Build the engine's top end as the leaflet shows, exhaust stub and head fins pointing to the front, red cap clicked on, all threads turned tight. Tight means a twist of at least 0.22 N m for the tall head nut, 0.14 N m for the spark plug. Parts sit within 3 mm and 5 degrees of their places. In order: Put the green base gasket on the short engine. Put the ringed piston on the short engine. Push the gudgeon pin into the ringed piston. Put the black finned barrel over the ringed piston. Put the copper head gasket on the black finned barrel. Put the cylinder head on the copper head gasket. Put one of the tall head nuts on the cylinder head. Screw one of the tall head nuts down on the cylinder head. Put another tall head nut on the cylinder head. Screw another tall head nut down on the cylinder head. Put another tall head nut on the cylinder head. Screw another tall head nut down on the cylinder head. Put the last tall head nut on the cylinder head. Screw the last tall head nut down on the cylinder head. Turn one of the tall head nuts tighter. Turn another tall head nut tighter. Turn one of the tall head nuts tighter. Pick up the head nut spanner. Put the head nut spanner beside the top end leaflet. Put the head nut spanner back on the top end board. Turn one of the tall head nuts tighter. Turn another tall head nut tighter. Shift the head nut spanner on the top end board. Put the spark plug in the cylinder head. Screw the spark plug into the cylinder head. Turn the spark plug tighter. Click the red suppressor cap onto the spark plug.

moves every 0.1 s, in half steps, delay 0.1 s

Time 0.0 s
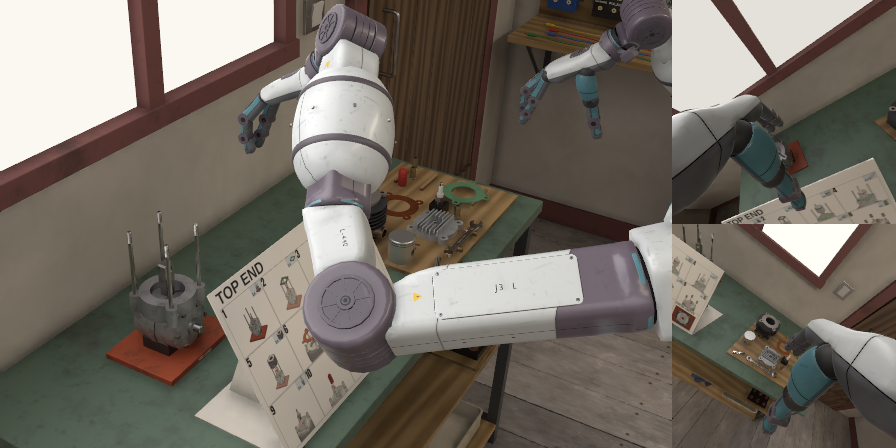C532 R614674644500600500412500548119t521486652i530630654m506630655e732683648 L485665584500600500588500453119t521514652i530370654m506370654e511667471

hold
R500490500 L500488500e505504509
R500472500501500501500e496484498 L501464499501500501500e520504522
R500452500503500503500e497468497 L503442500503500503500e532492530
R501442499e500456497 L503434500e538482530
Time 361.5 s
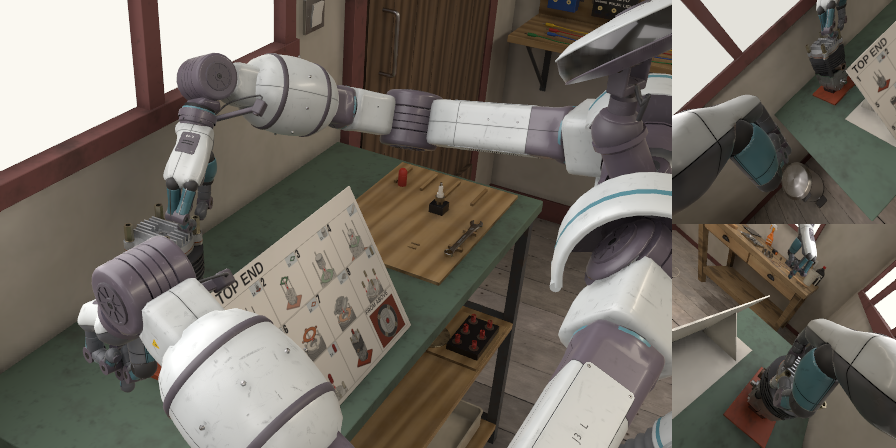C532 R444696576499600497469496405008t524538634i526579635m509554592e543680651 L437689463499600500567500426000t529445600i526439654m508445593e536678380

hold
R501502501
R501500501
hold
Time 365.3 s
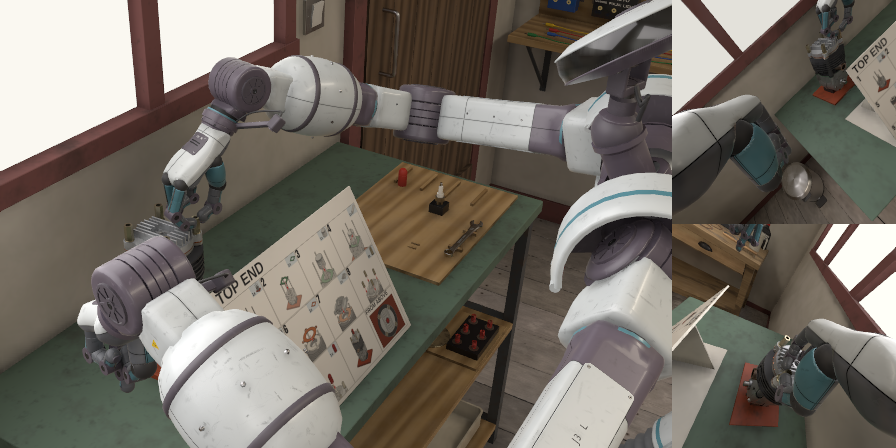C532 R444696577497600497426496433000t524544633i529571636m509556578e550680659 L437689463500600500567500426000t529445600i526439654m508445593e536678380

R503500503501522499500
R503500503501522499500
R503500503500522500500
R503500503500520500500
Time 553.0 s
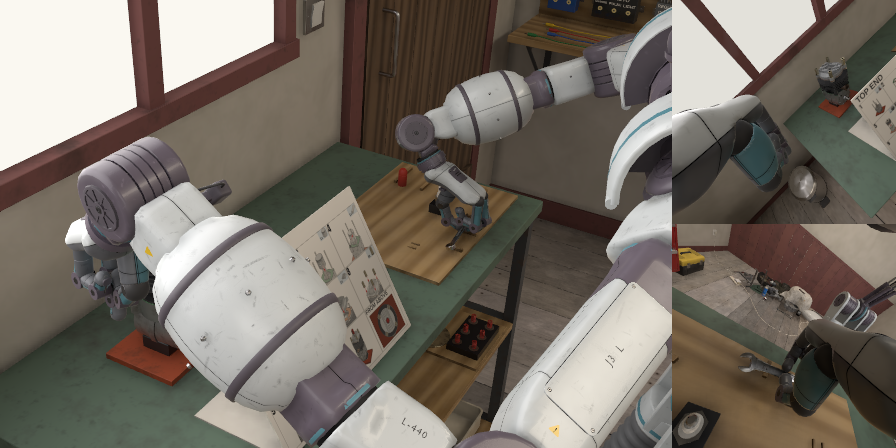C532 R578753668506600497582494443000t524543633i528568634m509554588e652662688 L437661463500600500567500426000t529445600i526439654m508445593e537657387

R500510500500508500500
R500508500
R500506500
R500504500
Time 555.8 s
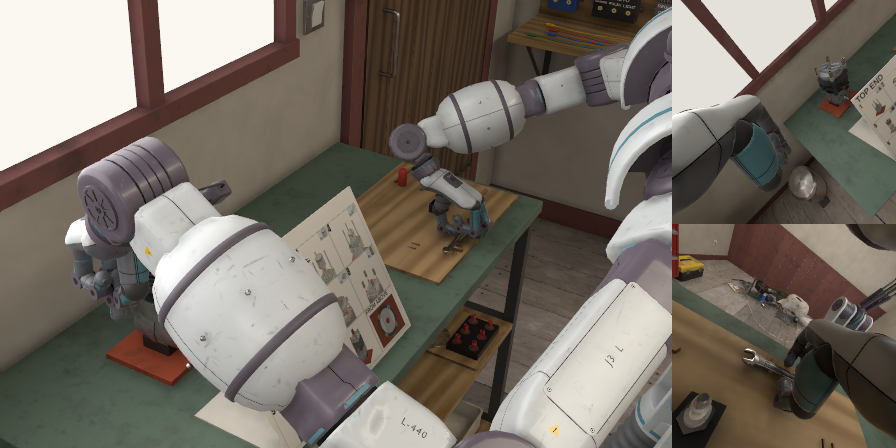C532 R578757669512599493582486445010t524536633i526580635m509554593e648667686 L437661463500600500567500426000t529445600i526439654m508445593e537657387

hold
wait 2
Rt500501500i500498500
Rt501505500i501495500
hold
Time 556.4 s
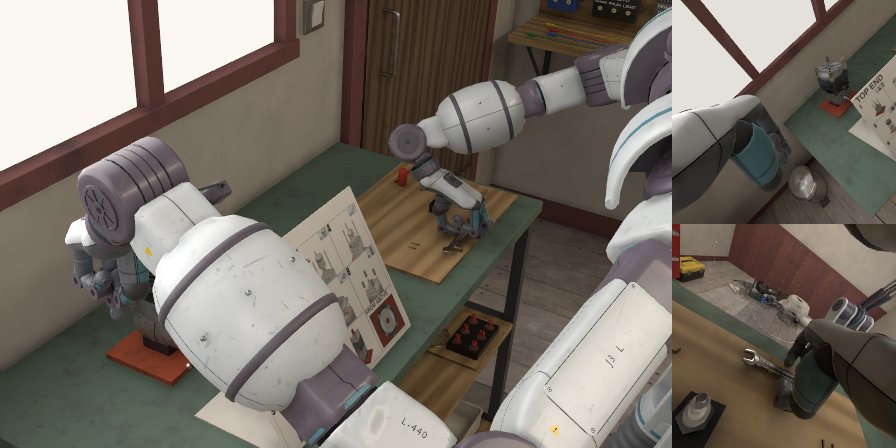C532 R578757669512599493582486445010t524536633i526580635m509554593e648667686 L437661463500600500567500426000t529445600i526439654m508445593e537657387

Rt500504500i500495500
Rt500502500i501495500
Rt500502500i501495500
Rt500503500i501495500
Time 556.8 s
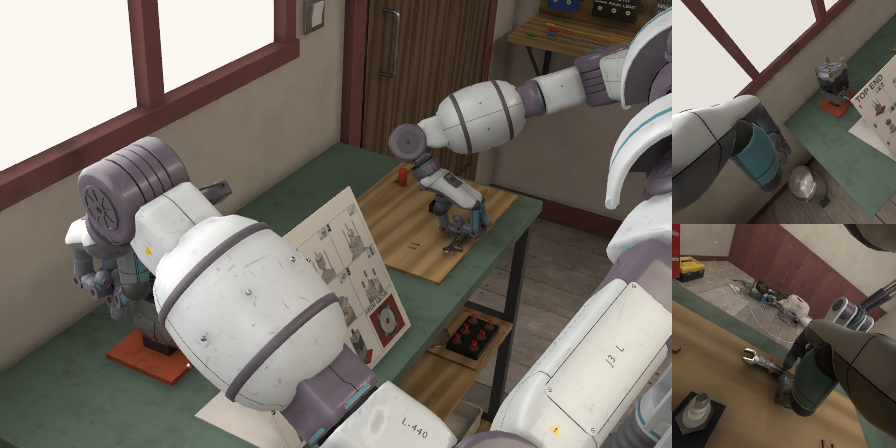C532 R578757669512599493582486445003t524541633i527574635m509554593e648667686 L437661463500600500567500426000t529445600i526439654m508445593e537657387

Rt500499499i500499499
Rt500501499i500498498m500500498
Rt500503498i500496497m500499496
Rt500503499i500498499
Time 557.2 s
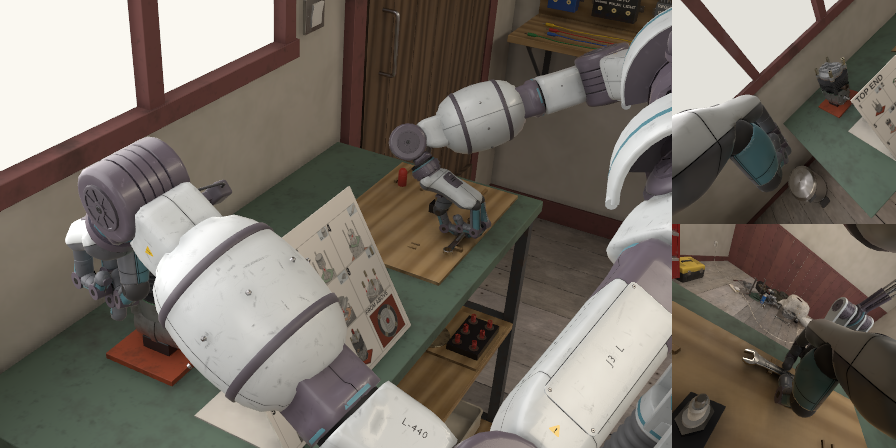C532 R578757669512599493582486445001t524541633i527571635m509554592e648667686 L437661463500600500567500426000t529445600i526439654m508445593e537657387

Rt500503499i500497499m500500496
Rm500500496
Rm500500496
Rm500500497
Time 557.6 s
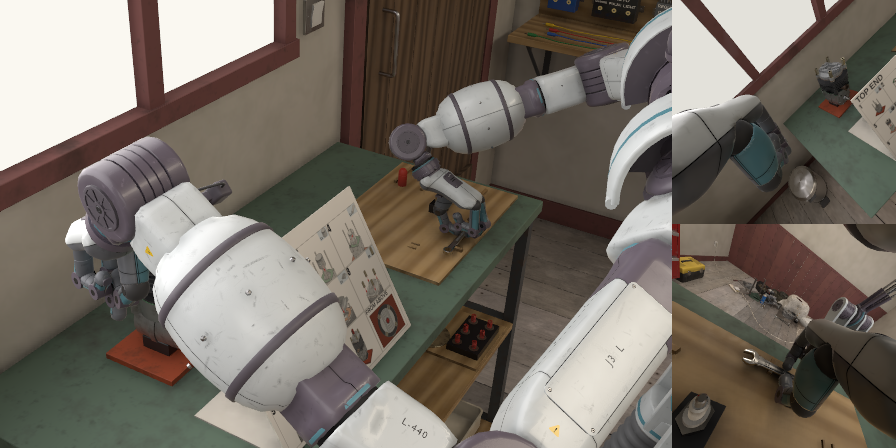C532 R578757669512599493582486445000t524542633i527570635m509554588e648667686 L437661463500600500567500426000t529445600i526439654m508445593e537657387

Rm500501498
Rm500501500
Rm500500501
Rm500500502
hold
Rt501503499
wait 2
R500500500
R500498500
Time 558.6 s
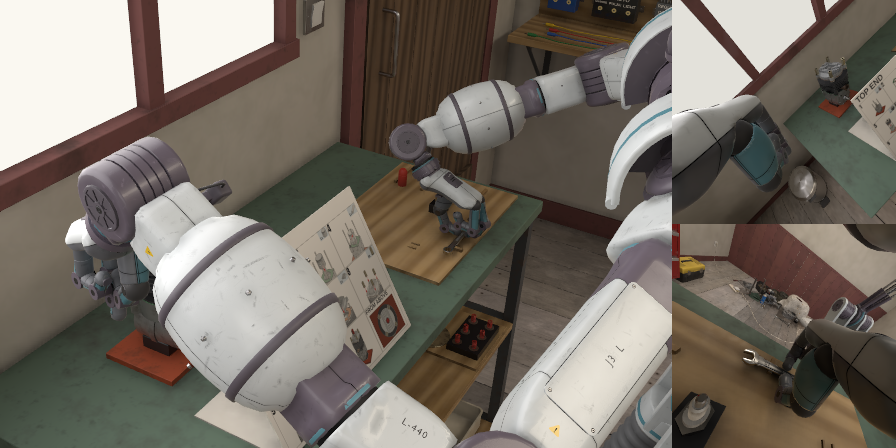C532 R578757669512599493582486445000t524542633i527570635m509554586e648667686 L437661463500600500567500426000t529445600i526439654m508445593e537657387

R500496500
R500494500
R500492500
R500492500
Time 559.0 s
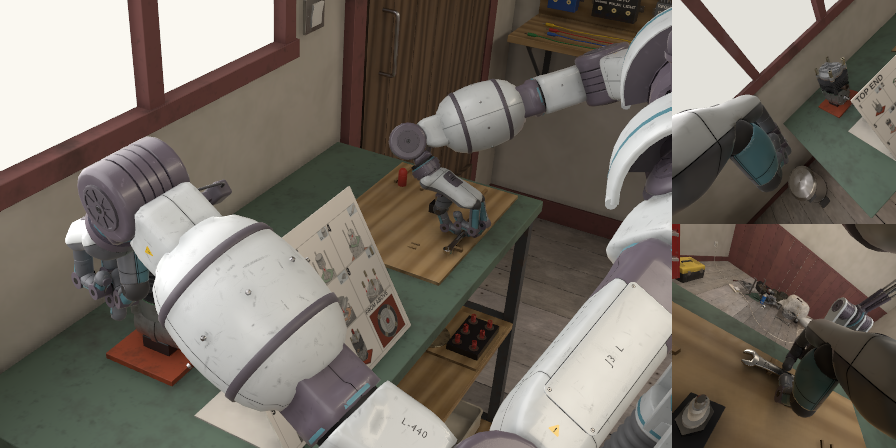C532 R578756669512599493582486445000t525542632i527570635m509554586e648666686 L437661463500600500567500426000t529445600i526439654m508445593e537657387

R499492501
R499494501
R500496500
hold
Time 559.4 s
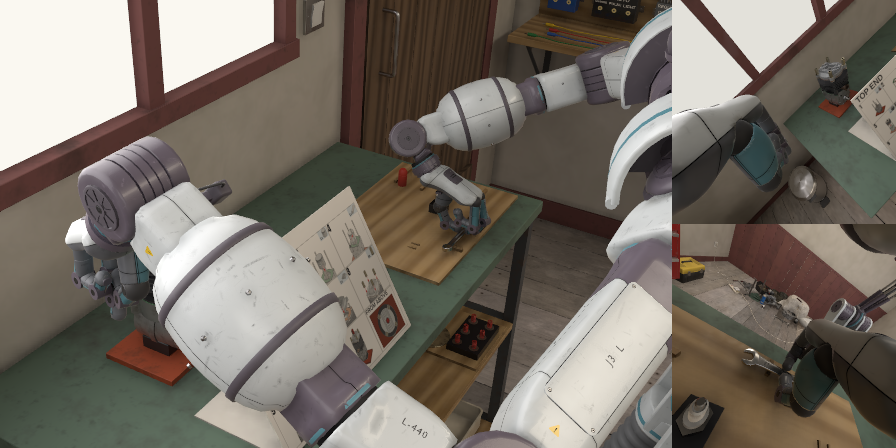C532 R578754669512599493582486445000t525542633i527570635m509554586e648666687 L437661463500600500567500426000t529445600i526439654m508445593e537657387

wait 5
Rt500503499m500500501
hold
hold
Ri501497499
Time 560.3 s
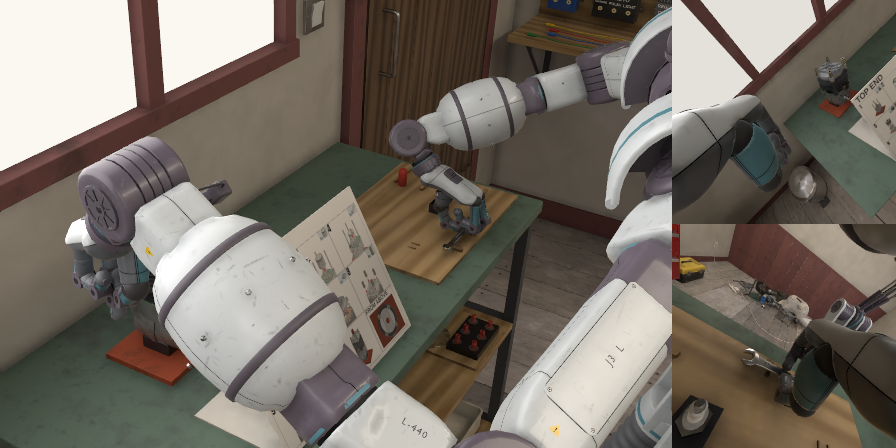C532 R578754669512599493582486445000t525543633i527570635m509554587e648666687 L437661463500600500567500426000t529445600i526439654m508445593e537657387

hold
hold
hold
hold
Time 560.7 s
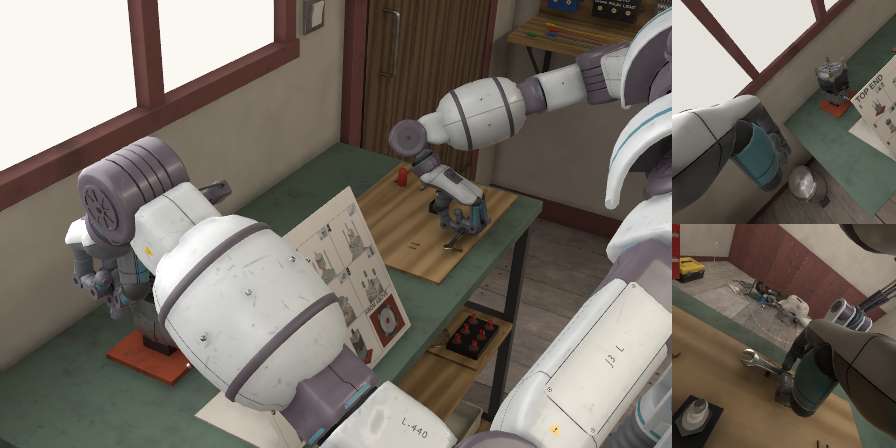C532 R578754669512599493582486445000t525543633i528570635m509554587e648666687 L437661463500600500567500426000t529445600i526439654m508445593e537657387

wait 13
R500502500
R500506500
R500508500
R500508500
R500506500
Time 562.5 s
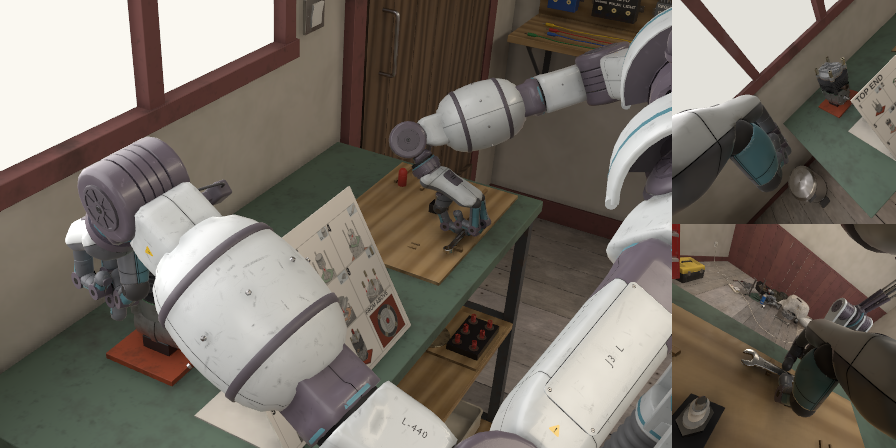C532 R578756669512599493582486445000t525543633i528570635m509554587e648666686 L437661463500600500567500426000t529445600i526439654m508445593e537657387

R500506500
hold
hold
Rt500503499i500496498
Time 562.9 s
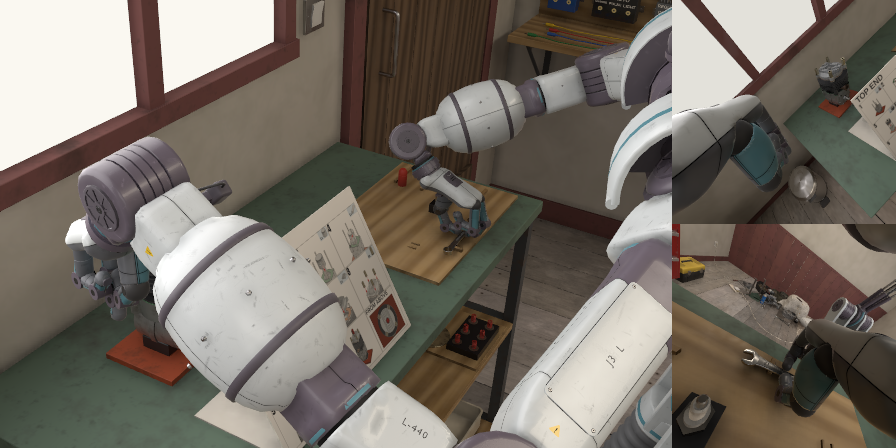C532 R578756669512599493582486445000t525543632i528570636m509554587e648667686 L437661463500600500567500426000t529445600i526439654m508445593e537657387

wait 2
R500500500
hold
Rt501504499i501494497m500500499
hold
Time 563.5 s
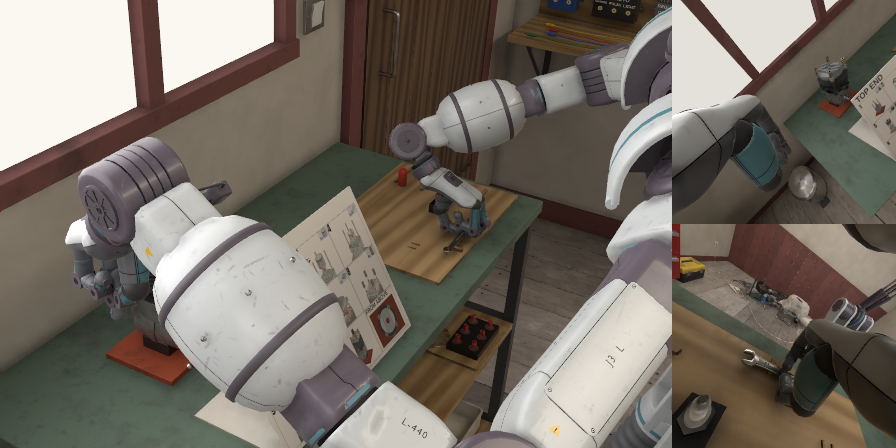C532 R578756669512599493582486445000t524543632i527570636m509554587e648666686 L437661463500600500567500426000t529445600i526439654m508445593e537657387

Rt501503499i501496498
Rt500501500i500499500m500500501
Rt500499500i500501500m500500501
hold
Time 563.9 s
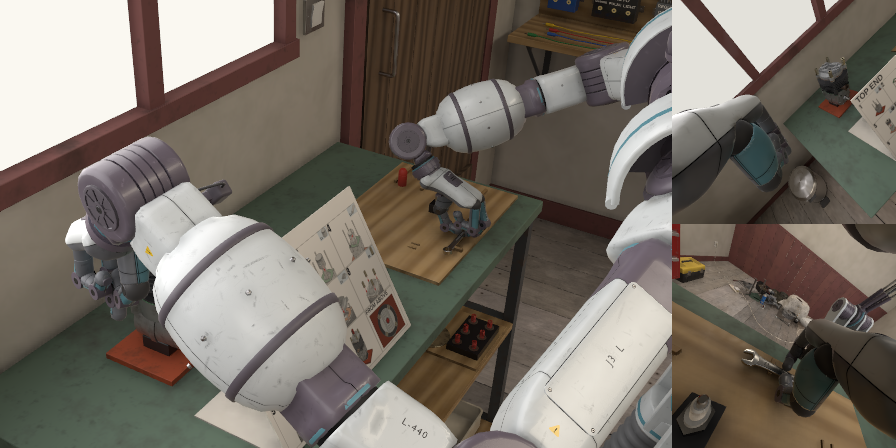C532 R578756669512599493582486445000t525543632i527570636m509554586e648666686 L437661463500600500567500426000t529445600i526439654m508445593e537657387

Rt500498500i500502500
Rt500498500
Rt500496500i499505500
Ri499505499m500500502
Rt500498501m500500504
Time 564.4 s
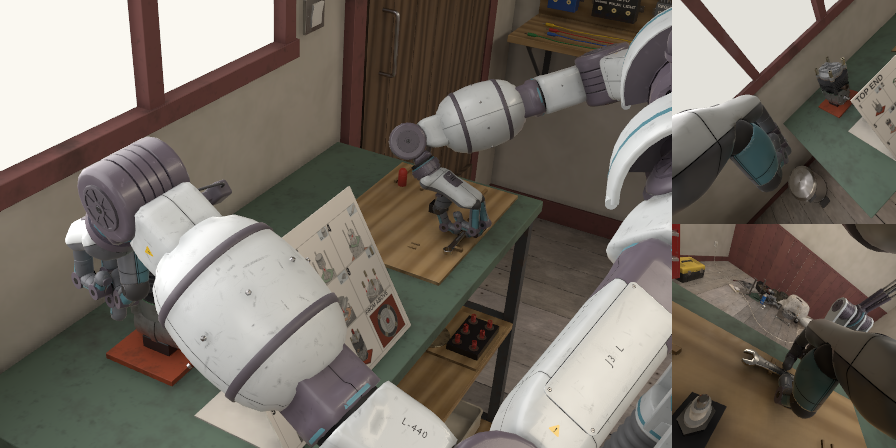C532 R578756669512599493582486445003t524540632i527573636m509554587e648667686 L437661463500600500567500426000t529445600i526439654m508445593e537657387

Rt500500501i500502500m500500504
Rm500500504
hold
hold
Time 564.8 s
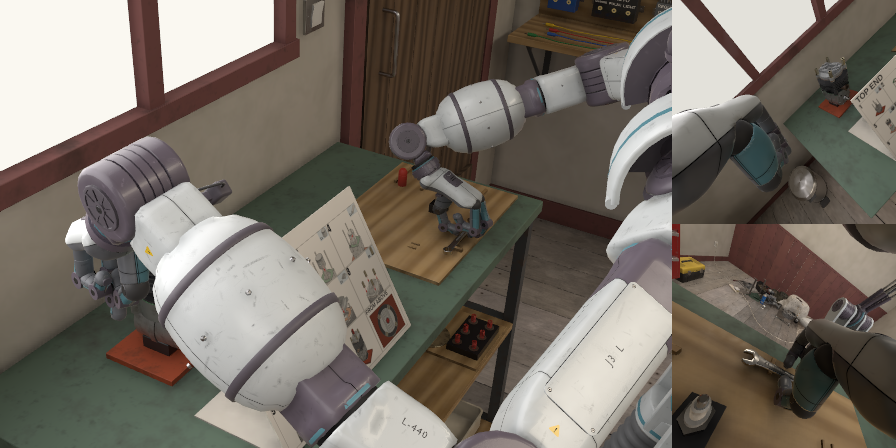C532 R578756669512599493582486445007t524539633i526577635m509554592e648667686 L437661463500600500567500426000t529445600i526439654m508445593e537657387

Rt500504500i500497500
Rt500505500i500495500
Rt500505500
Rt500499500i501495500
Ri501495500
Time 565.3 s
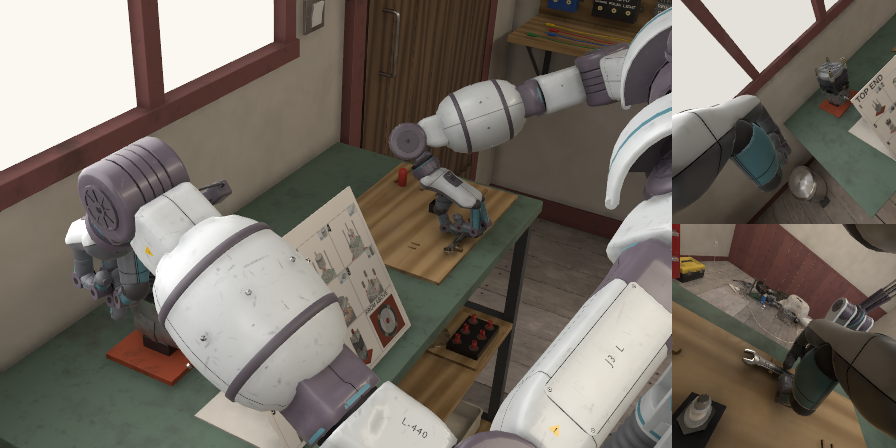C532 R578756669512599493582486445000t524543633i527573635m509554593e648666686 L437661463500600500567500426000t529445600i526439654m508445593e537657387

Rt500499499i500499499
Rt500503499i500499499m500500497
Rm500499496
Rt500504499i500498499
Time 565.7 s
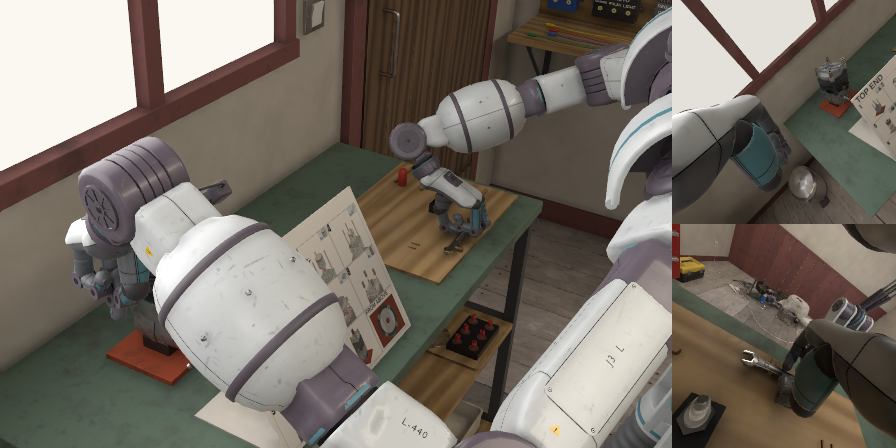C532 R578756669512599493582486445001t524542633i527571635m509554592e648666686 L437661463500600500567500426000t529445600i526439654m508445593e537657387

Rm500500496
Rm500500496
Rm500500496
Rm500500497
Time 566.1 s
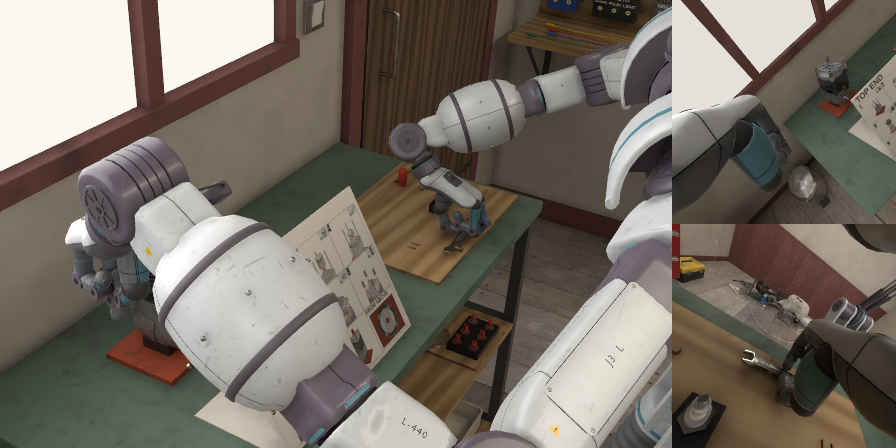C532 R578756669512599493582486445000t524543633i527571635m509554587e648666686 L437661463500600500567500426000t529445600i526439654m508445593e537657387

hold
hold
R499498499
R499496499
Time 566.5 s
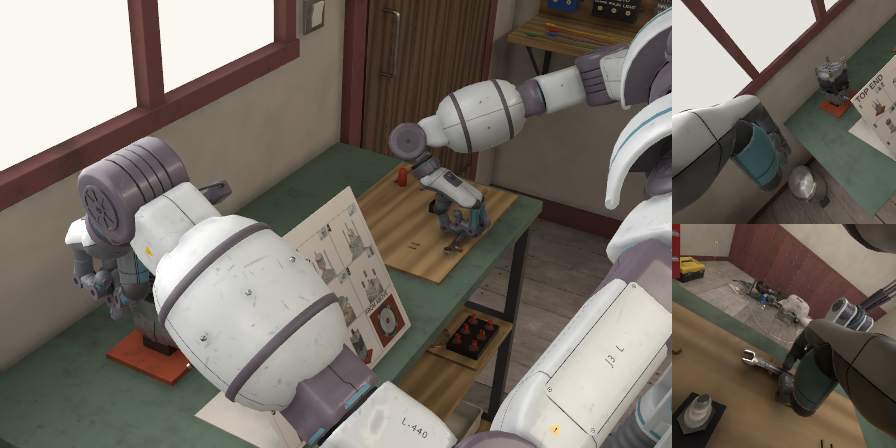C532 R578756669512599493582486445000t524543633i527571635m509554584e648666686 L437661463500600500567500426000t529445600i526439654m508445593e537657387

R500494500
R500494500
R500492500
R500492500
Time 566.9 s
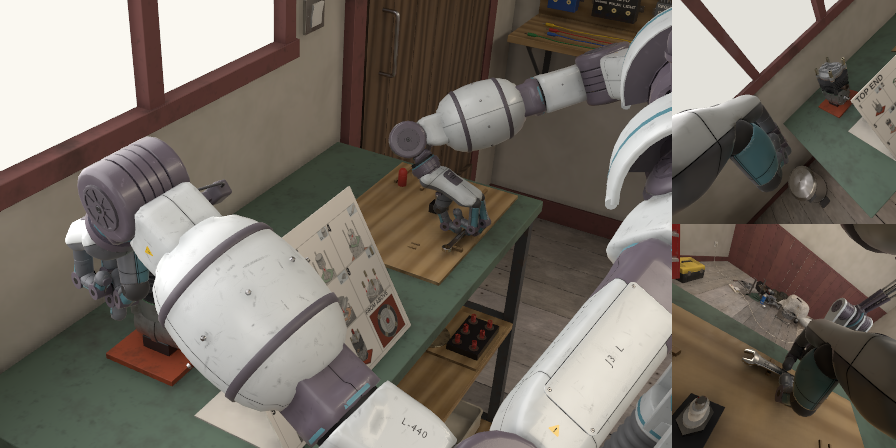C532 R578755669512599493582486445000t524543633i527571635m509554584e648666686 L437661463500600500567500426000t529445600i526439654m508445593e537657387

hold
R500496500
hold
hold
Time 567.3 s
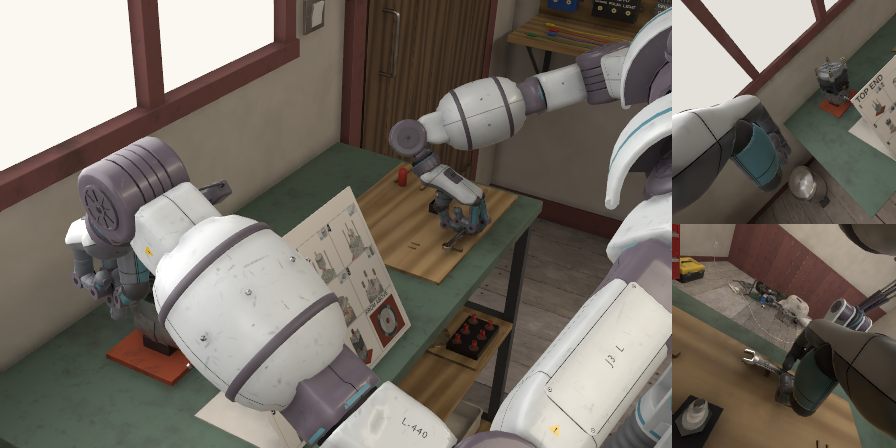C532 R578754669512599493582486445000t524543633i527571635m509554584e648666687 L437661463500600500567500426000t529445600i526439654m508445593e537657387

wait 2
Ri501496498m500501499
Rt501505498i501494497
Rt501508497i502492496m500501497
hold
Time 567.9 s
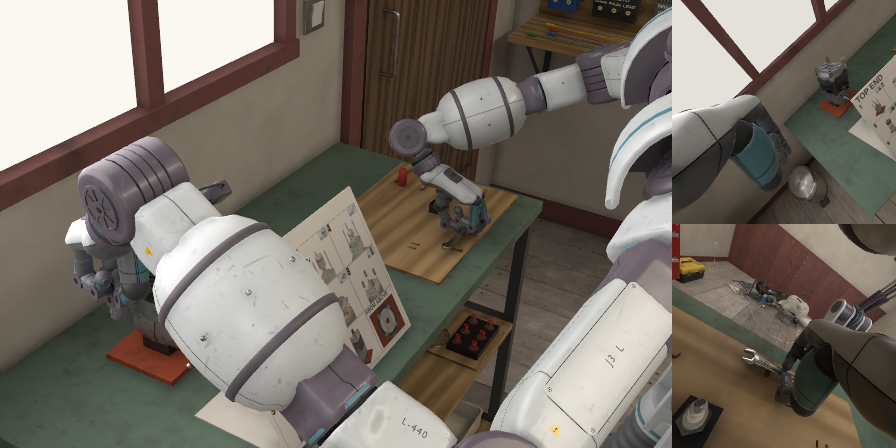C532 R578754669512599493582486445000t524543633i527571635m509555583e648666687 L437661463500600500567500426000t529445600i526439654m508445593e537657387

Ri501491496m500501497
hold
Ri501491495m500500498
hold
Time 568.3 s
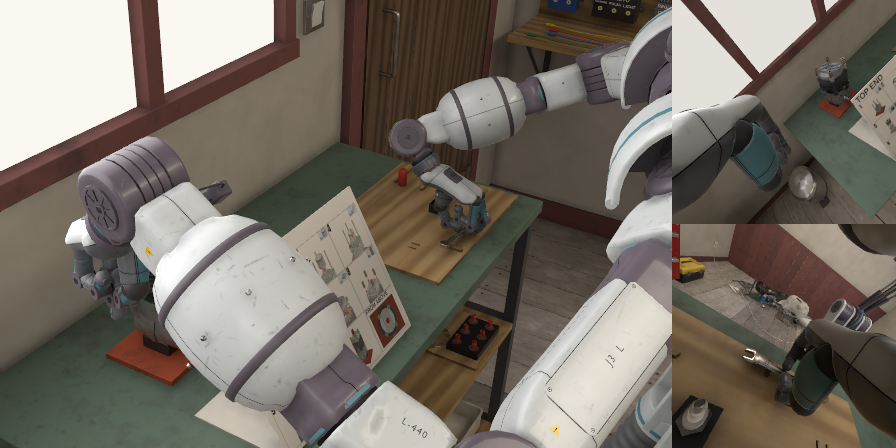C532 R578754669512599493582486445000t525544633i527571636m509556580e648666687 L437661463500600500567500426000t529445600i526439654m508445593e537657387

hold
R500496500t500510496i502489494
R500490500t500510495i502489493
R500482500t500511495i502488493
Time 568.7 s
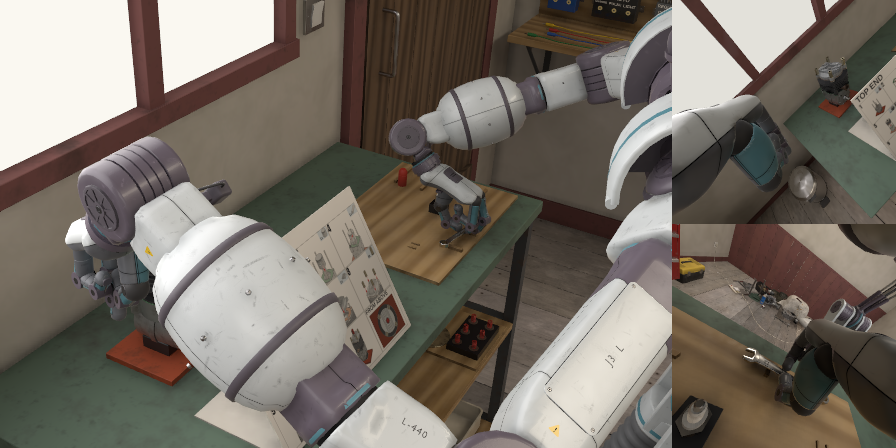C532 R578753669512599493582486445000t525544633i527571636m509555579e648666687 L437661463500600500567500426000t529445600i526439654m508445593e537657387

R500478500
R501478501
R501478501
R500480500t500507497i502491495
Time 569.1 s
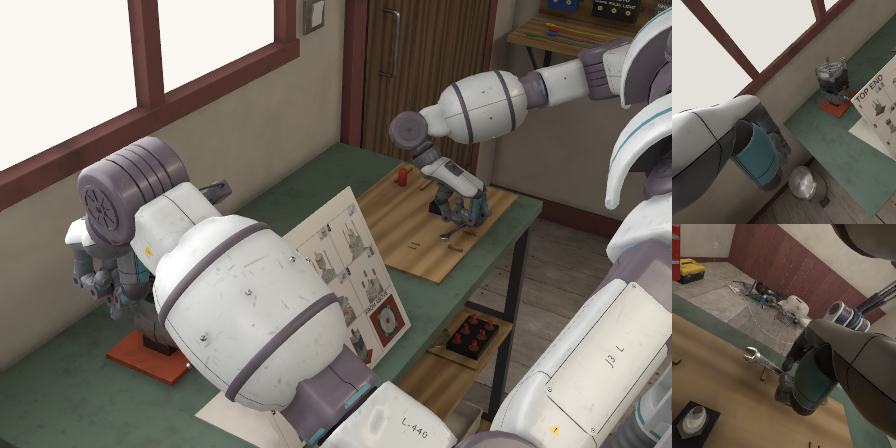C532 R578749669512599493582487445000t525544633i527570636m509555579e649664687 L437661463500600500567500426000t529445600i526439654m508445593e537657387

R499484499t499504498i501494497m500500502
Rt499503498i501495497m500499504
R500498500m500499506
Rm500499505
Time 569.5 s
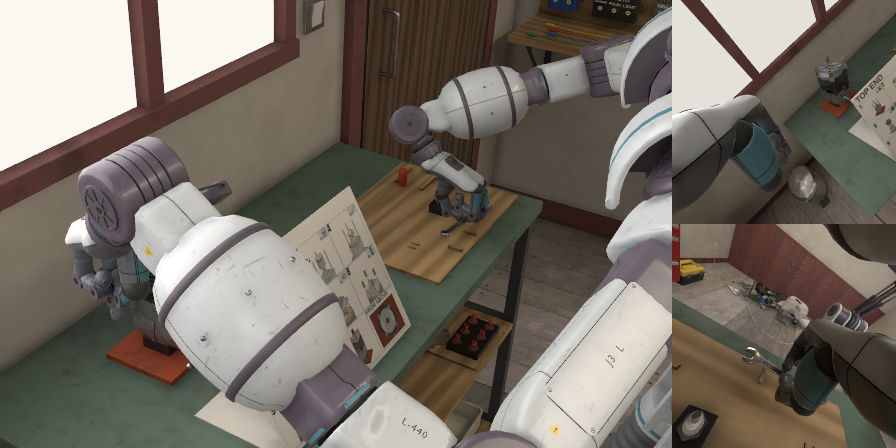C532 R578746669512599493582486445000t524543634i527570636m509555581e650662688 L437661463500600500567500426000t529445600i526439654m508445593e537657387

Ri501496498m500500504
hold
hold
R494472497500504500500
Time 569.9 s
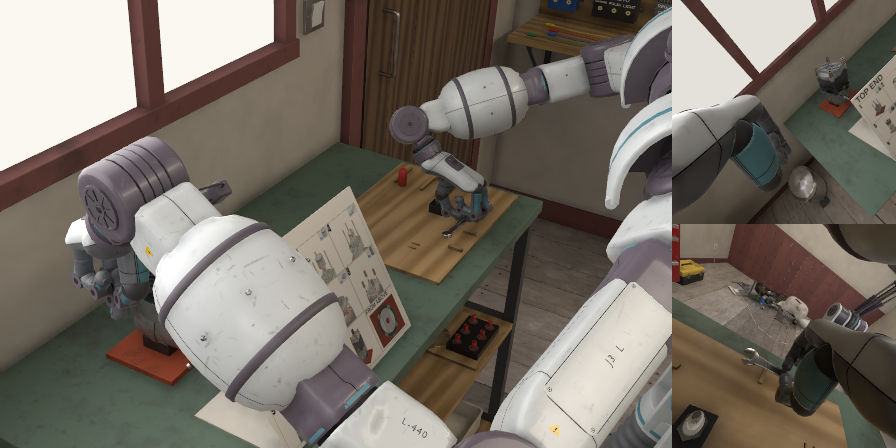C532 R578746669512599493582486445000t524543634i527570635m509554586e650662688 L437661463500600500567500426000t529445600i526439654m508445593e537657387

R487442496500508500500
R479420497500514500500
R470422495500520500500
R454434491500528500500
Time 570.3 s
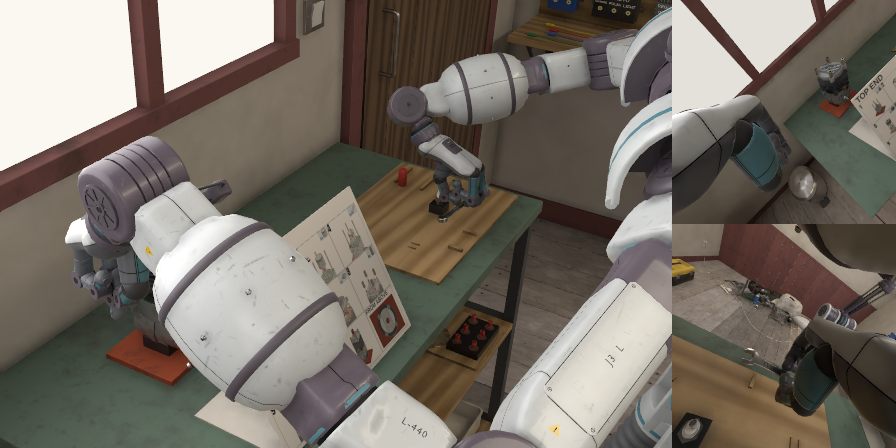C532 R576736668511599493579487440000t524543634i528570635m509554586e650659689 L437660463499600500567500426000t529445600i526439654m508445593e537657387

R440452489499534499500
R430464488497538500500
R428472487499538501500e467508498
R428474487500538500500e467506498
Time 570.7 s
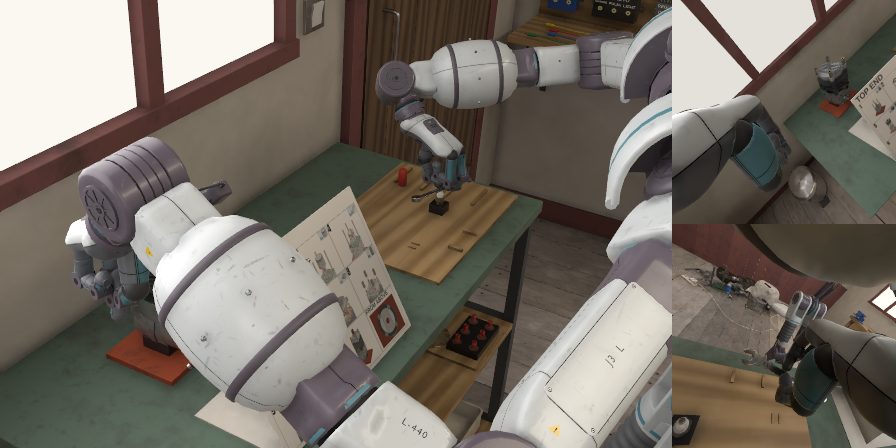C532 R562724665509599490560486422000t524543634i528570635m509554586e646660689 L437661463500600500567500426000t529445600i526439654m508445593e537657387

R431474487500538500500
R430474485499538501500
R430474485500540503500
R428474487500540503500
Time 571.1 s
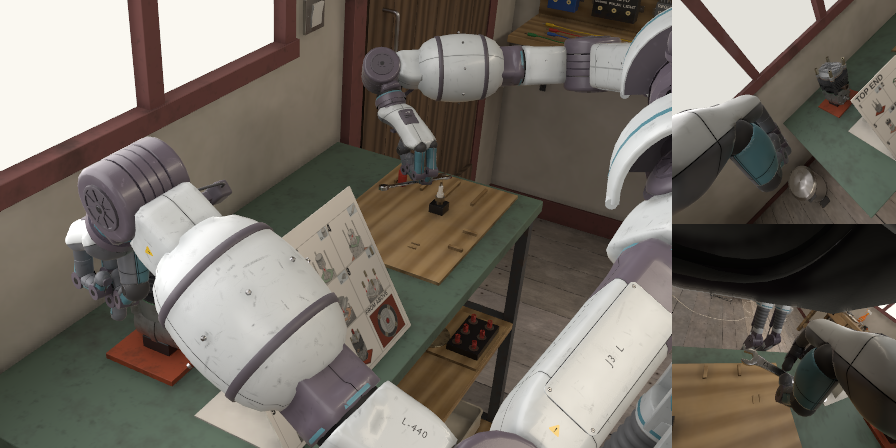C532 R548719662506599487537486408000t524543634i528570635m509554586e639661688 L437661463500600500567500426000t529445600i526439654m508445593e537657387

R430474488500538503500
R431474487499538501500
R430474485499540501500
R428474484501540501500e480500498
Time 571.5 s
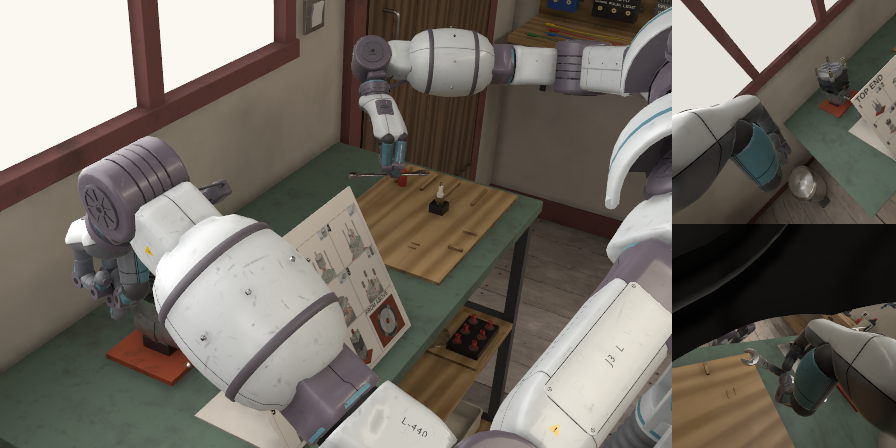C532 R533713659503599486510486402000t524543634i528570635m509554586e634663687 L437661463500600500567500426000t529445600i526439654m508445593e537657387

R428474481501538501500e480498498
R426474474500538503500e479500497
R423472472500540503500
R423472466500538503500
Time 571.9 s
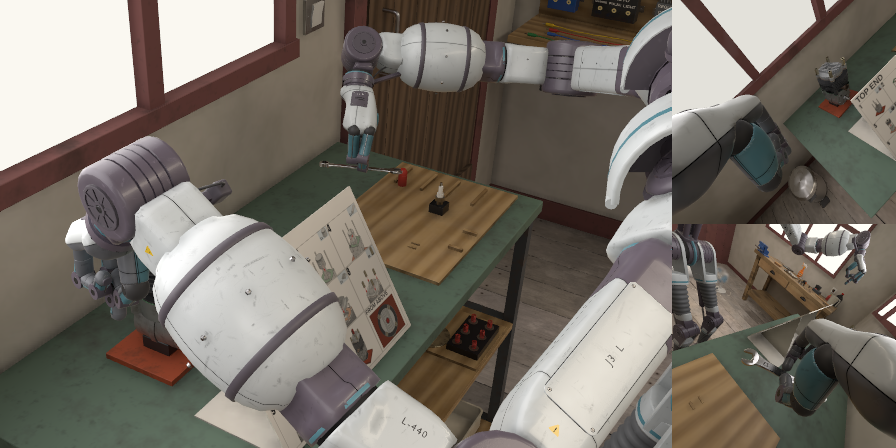C532 R517707655499599486482486403000t524543634i528570635m509554586e629664686 L437661463500600500567500426000t529445600i526439654m508445593e537657387

R423472463500538503500
R423474463500538503500
R423474460500538503500
R423472457502536504500
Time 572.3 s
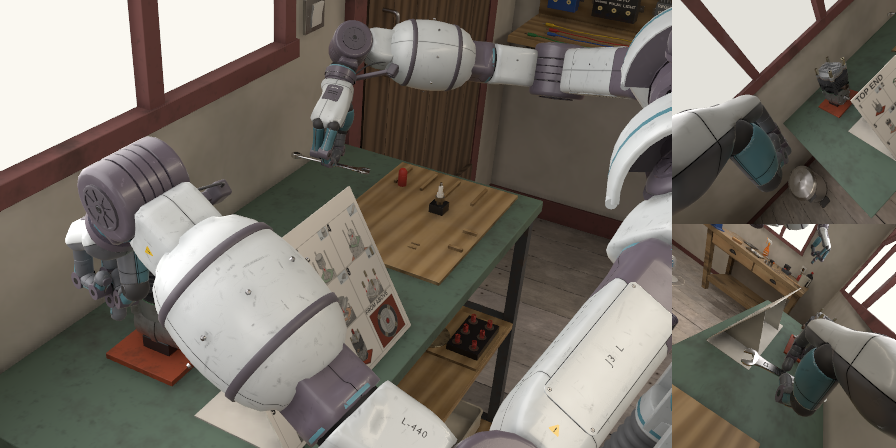C532 R503702648496599486459486410000t524543634i528570635m509554586e622665684 L437661463500600500567500426000t529445600i526439654m508445593e537657387

R423470460503536503500t501505498i500497498m500500501
R423472460501536501500e461494492
R421472459500538503500
R423474457502538504500
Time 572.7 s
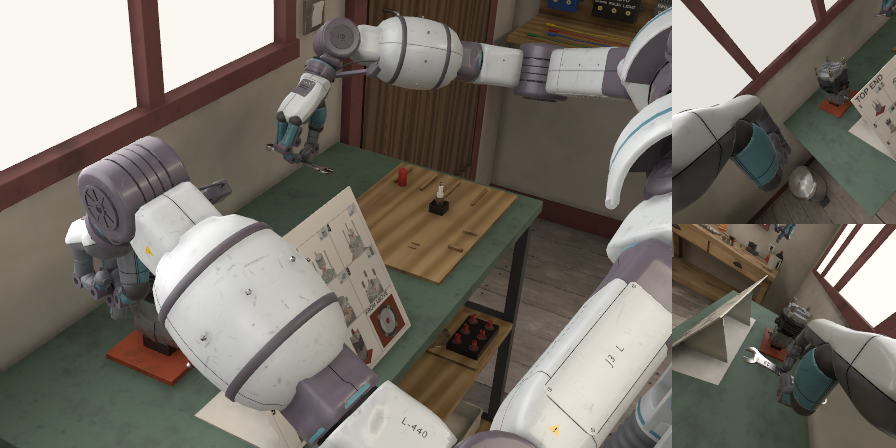C532 R485696639493599489435486425000t524544634i527570635m509554587e613665682 L437661463500600500567500426000t529445600i526439654m508445593e537657387

R424472459502536504500
R425474457503536503500
R424478453504538501500
R425486446506538500500
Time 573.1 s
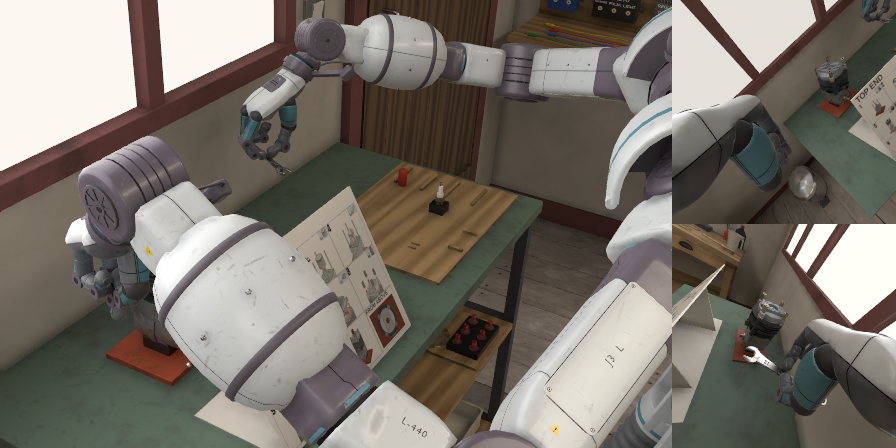C532 R471691631490599491419486443000t524544634i527570635m509554587e602664679 L437661463500600500567500426000t529445600i526439654m508445593e537657387

R425490443507538501500
R429498439510538501500
R433504434511536499500
R435508431514536496500e418496445
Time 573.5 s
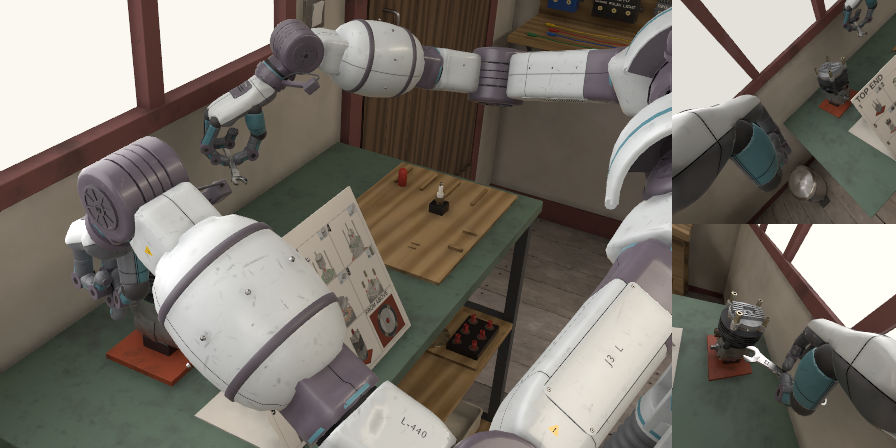C532 R455689620490599497407489466000t524544634i527570635m509554587e587664671 L437661463500600500567500426000t529445600i526439654m508445593e537657387

R437510433514536496500e415494439
R446508441514530499500e428494443
R461510454511524499500
R479502476
